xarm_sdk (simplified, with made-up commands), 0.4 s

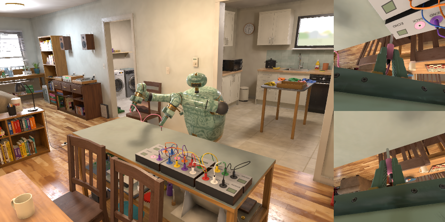R 630 -273 242, 58 7 -82, -8 100 2, 12. L 640 170 240, 50 -28 -82, 50 86 1, 12. Base. Camera 1481 1366 758, -57 -77 -28, -80 60 -3
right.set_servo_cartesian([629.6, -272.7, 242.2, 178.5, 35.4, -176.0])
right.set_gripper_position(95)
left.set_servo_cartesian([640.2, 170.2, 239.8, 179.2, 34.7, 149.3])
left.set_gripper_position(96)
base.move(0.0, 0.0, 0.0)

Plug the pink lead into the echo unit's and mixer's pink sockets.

right.set_servo_cartesian([629.5, -271.8, 242.5, 178.7, 35.4, -176.0])
right.set_gripper_position(0)
left.set_servo_cartesian([640.1, 171.2, 239.9, 179.3, 34.8, 149.4])
left.set_gripper_position(0)
base.move(-0.9, -2.0, 11.2)
